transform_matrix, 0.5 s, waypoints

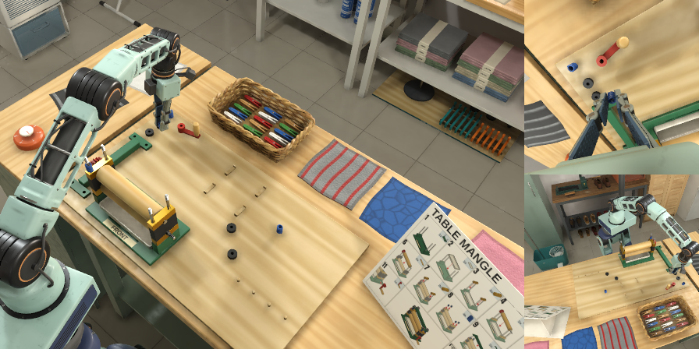R 650 34 95, -14 8 -99, -50 -87 0, 16. Base. Camera -270 -619 1253, 58 20 -79, 37 -93 3
matrix: 0.854 -0.500 -0.142 0.650 -0.493 -0.866 0.084 0.034 -0.165 -0.002 -0.986 0.095; gripper: 0.016
base: 0.000 0.000 0.000

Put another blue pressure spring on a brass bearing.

matrix: 0.832 -0.535 -0.149 0.503 -0.527 -0.845 0.088 0.048 -0.173 0.005 -0.985 0.226; gripper: 0.010
